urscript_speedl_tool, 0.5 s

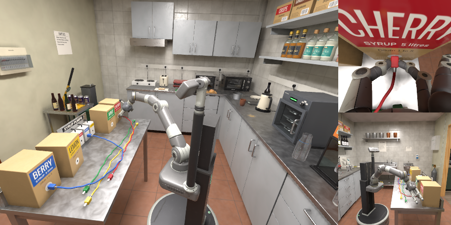R -473 661 1516, -60 79 14, 18 -4 98, 14, tips 0 -20 174, 30 122 160, 0 18 177, -30 126 155. Base. Camera 736, 2 37 93, 100 -4 0

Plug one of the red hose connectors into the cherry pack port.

speedl(in_tool([0.002, 0.001, 0.001, 0.00, 0.00, 0.00]), a=5)
rq_move(227)
set_thumb([0.000, -0.071, 0.038])
set_index([0.000, -0.008, 0.011])
set_middle([0.000, 0.106, 0.069])
set_ring([0.000, 0.000, 0.000])
set_base([-0.001, 0.000, -0.001])
